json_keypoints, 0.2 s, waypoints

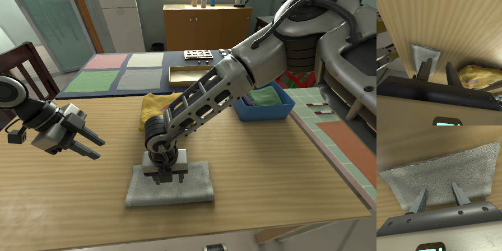R 328 29 791, 0 0 -100, -2 -100 0, 59. L 391 219 891, -1 -42 -91, 100 -2 0, 35. Base. Head -6 46. Camera 120 -8 1234, 69 -7 -72, -10 -99 0
{"right": {"points": [328.6, 29.0, 911.3, 329.1, 67.8, 791.2, 327.3, -10.8, 791.5]}, "left": {"points": [391.5, 269.8, 999.5, 417.9, 218.6, 890.7, 363.2, 219.4, 890.8]}, "base": [0.0, 0.0, 0.000], "head": [-0.101, 0.798]}

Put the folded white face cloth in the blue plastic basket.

{"right": {"points": [328.3, 28.7, 902.3, 328.9, 67.7, 782.2, 327.2, -10.9, 782.4]}, "base": [0.1, 0.1, 0.001], "head": [-0.113, 0.798]}
